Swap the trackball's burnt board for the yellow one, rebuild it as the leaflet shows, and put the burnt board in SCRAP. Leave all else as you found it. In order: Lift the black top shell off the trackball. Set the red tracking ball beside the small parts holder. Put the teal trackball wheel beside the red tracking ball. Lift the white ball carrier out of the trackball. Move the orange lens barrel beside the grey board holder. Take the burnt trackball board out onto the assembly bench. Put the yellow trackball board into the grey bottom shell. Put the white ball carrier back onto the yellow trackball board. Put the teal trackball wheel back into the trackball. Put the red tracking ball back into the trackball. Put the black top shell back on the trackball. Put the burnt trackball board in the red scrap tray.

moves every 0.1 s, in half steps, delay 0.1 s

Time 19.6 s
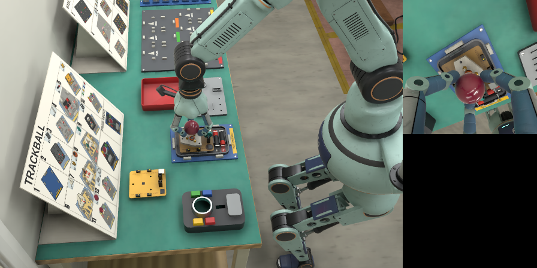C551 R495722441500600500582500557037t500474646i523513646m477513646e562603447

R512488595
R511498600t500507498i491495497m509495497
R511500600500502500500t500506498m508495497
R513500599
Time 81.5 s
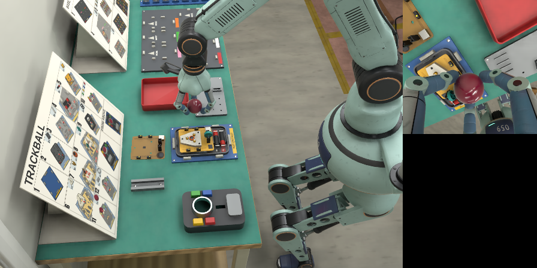C551 R497720454500600501583500556036t500473646i522512646m477513646e563602451

R492520432
R495532465
R498534490t500509497i488494495m512494495
R502526499t500510496i487493494m513493494
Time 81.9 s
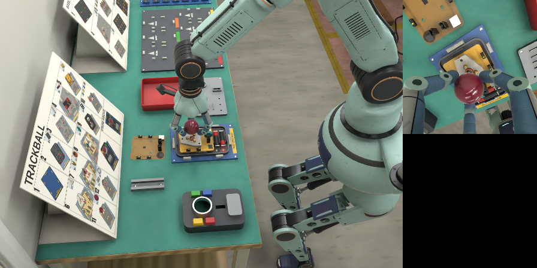C551 R495724439500600500583500556036t500472646i522512646m477513646e560604446

R501514502t500511496m514493494
R501506502
Ri486493494
Rm514492494
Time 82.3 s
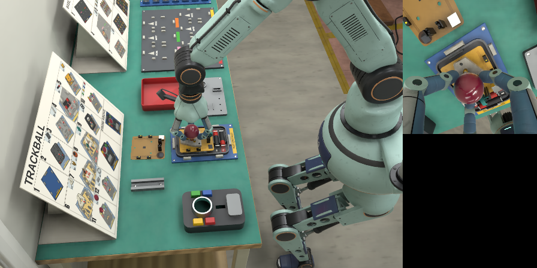C551 R495728439500600500583500556036t500473645i521512646m478513646e558606445

hold
R500500500i486492494
R500504500
R501506502
R501506502
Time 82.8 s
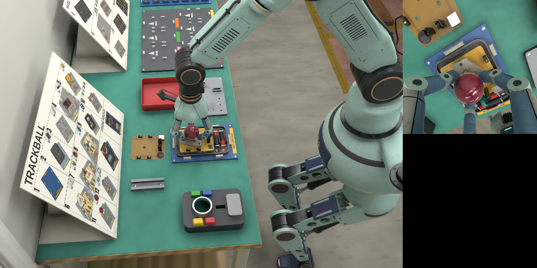C551 R496729439500600500583500556036t500473645i521512646m478513646e558606445

R500504500t500505498i493496497m507496497
Rt500499500i500500501m501500500
Rt500498500i502501500m498501500
Rt500496500i503502500m497502500
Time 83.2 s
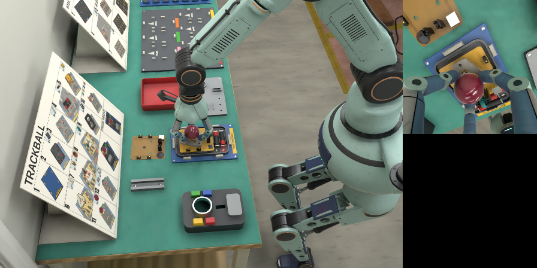C551 R496729439500600500583500556039t500471645i523513646m476513646e557606445

Rt500496500i504502499m496502500
Rt500497500i503502500
Ri505503500m497502500
Rt500498501m497502501
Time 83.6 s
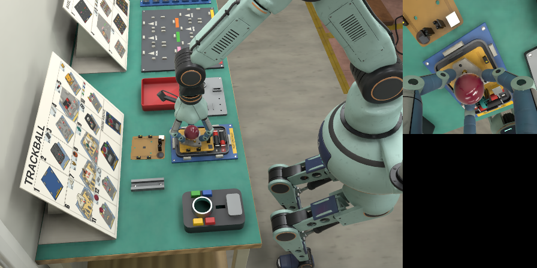C551 R496730439500600500583500556046t500468646i526514646m473515646e557606445

Ri503502501
hold
hold
R500482500t500488500i510506500m489506500
R502464499t500476500i521512500m479512500
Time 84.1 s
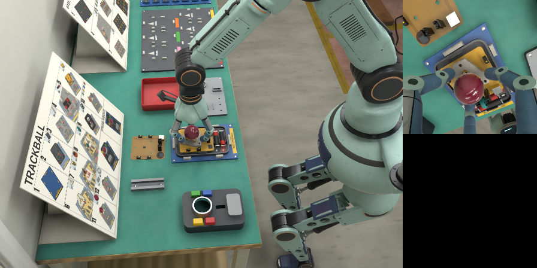C551 R496730439500600500583500556052t500466646i530517647m471517647e557606445

R503446492t500466500i530518500m470517500
R505438482500498500500t500471500i528517499m472516499
R514458461500490500500
R521482438500480500500t500490499i509505499
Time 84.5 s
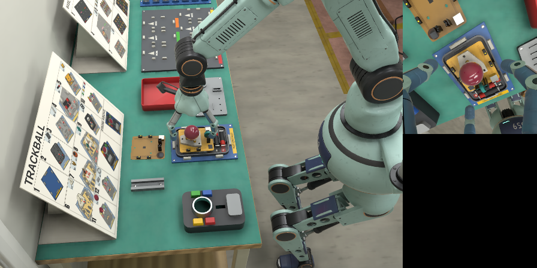C551 R496719437500600500582500557115t500434647i556533648m444532648e563602445

R525496419500476500500t500494500m497502500
R529498406500474500500
R533500400499474498500t500499500
R533500400499474498500t500502500
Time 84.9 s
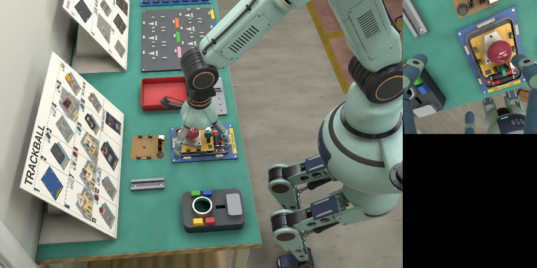C551 R502716421499600500572500570136t500423647i565538646m435538647e567600440

R533500400499474498500t500502500
R532500403500474500500
R531502406498476501500
R527504414497478499500
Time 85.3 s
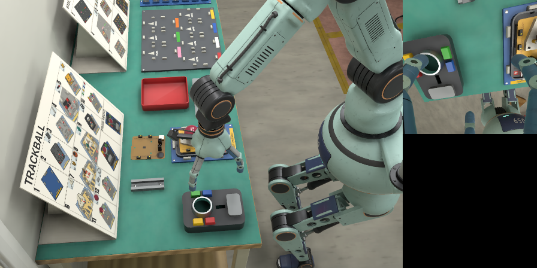C551 R509716399500600501556499583135t500425647i565538646m435538647e568600432

R522512431497482499500
R517522449499486498500
R510528469500492500500
R503528488
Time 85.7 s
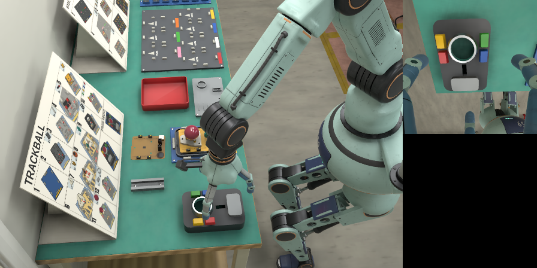C551 R514719383500600501544499590135t500425647i565538646m435538647e567603425

R501518497
hold
hold
hold
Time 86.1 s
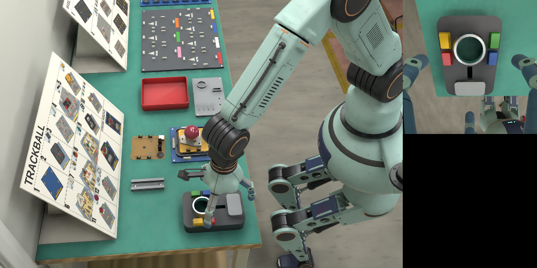C551 R514723382500600500543500590135t500425647i565538646m435538647e565604424

R500518500
R503536501
R503548501
R500550500
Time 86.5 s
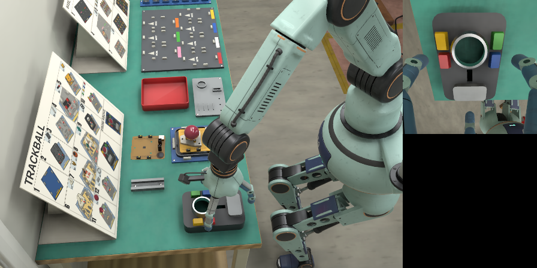C551 R515728382500600500543500590135t500425647i565538646m435538647e564606423

R500546500
R500534500
R500518500
hold
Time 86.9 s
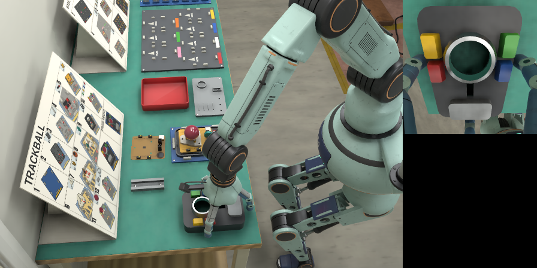C551 R515737382500600501543500590135t500425647i565538646m435538647e560610420

hold
Rt500505500i495497500m505497500
Rt500511500i489494500m510494500
Rt500511500
Rt500508500i496498500m503498500
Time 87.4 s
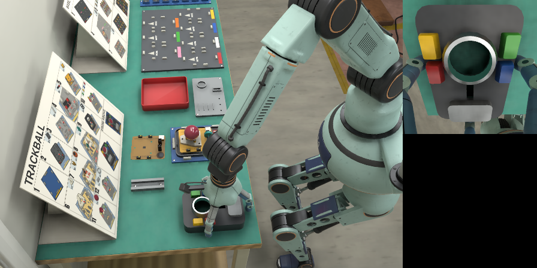C551 R515737382500600500543500590125t500430647i561535647m439535647e559610419

Rt500495500
Rt500505502i485490502m514492501
Rt500518502i470481499m530483499
Rt500530500i459476494m540477494
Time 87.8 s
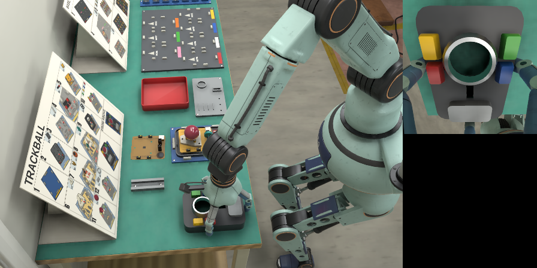C551 R515737382500600500543500590116t500431647i556533647m444531647e559610420

Rt500530500m538479495
Ri461478495
Rt500528500i463477495m536480495
Rt500526501i465478496m534481496
Rt500524501i467479497m532482497
Rt500521501i470481498m529484498
R500498500t500520501i472482498m527485498
R500490500t500519501i473482498m526486498
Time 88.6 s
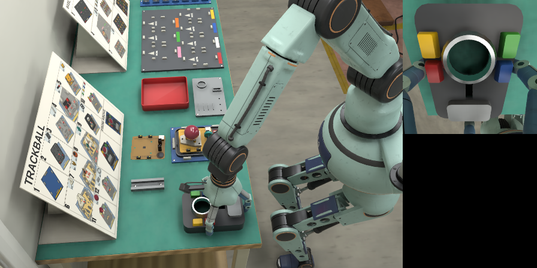C551 R515737382500600500543500590113t500433647i555533647m446531647e559610420

R500472500i474483499m526486499
R500450500t500518501m525487499
R501426502i475483499m524487499
R499412507
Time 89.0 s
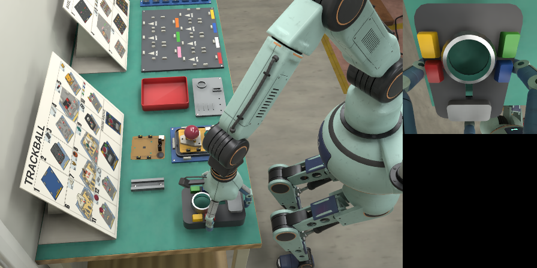C551 R515729382500600500543500590114t500432647i555532647m446531647e562607421

R495420533
R493438562499500498500
R490464585
R489488594
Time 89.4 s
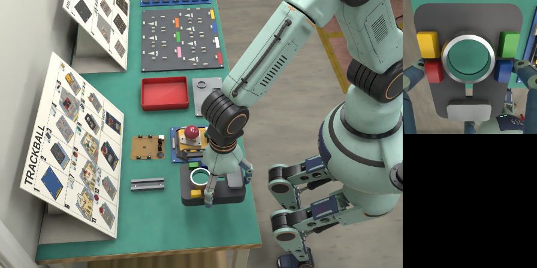C551 R513713394500600499543501590114t500432647i555532647m446531647e571598432

R488498597
R488500602
R488500602
R489500599501498502500
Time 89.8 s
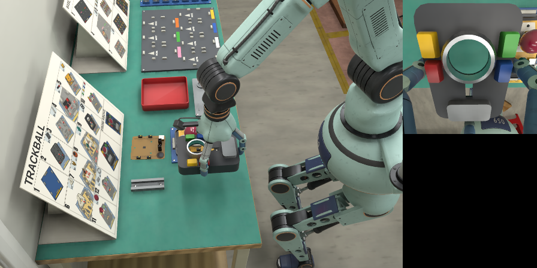C551 R511713413500600499543500590114t500432647i555532647m446531647e573596438

R488500602
R488502597
R490524581502500499500
R492546560
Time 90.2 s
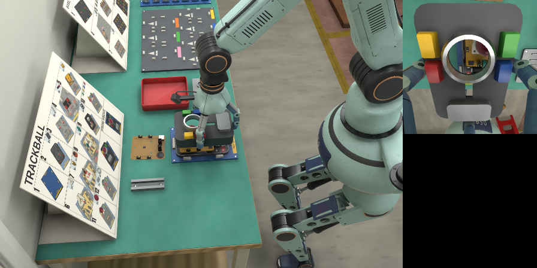C551 R508714435500600499543501591114t500432647i555532647m446531647e575595445

R495554533
R499546512
R500532500
R501516497
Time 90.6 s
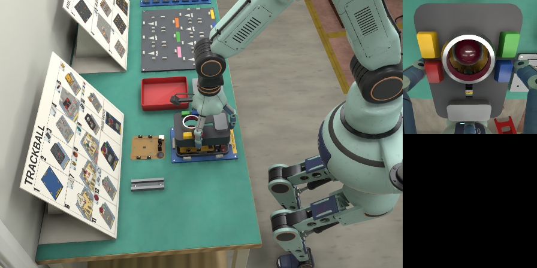C551 R508724441500600500542500591114t500432647i555532647m446531647e568599447

R502506499
Ri476483499m523486499
R500500500
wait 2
R499502498
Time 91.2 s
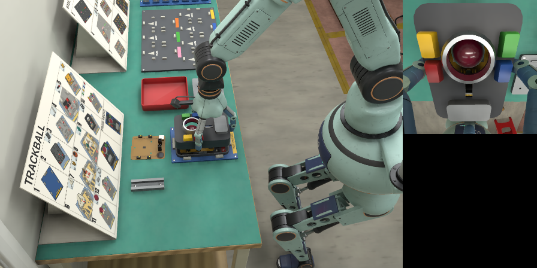C551 R508726441500600500542500591114t500432647i556532647m446530647e566600446

R499508498501500502500
R499510498
R500510500
R500510500
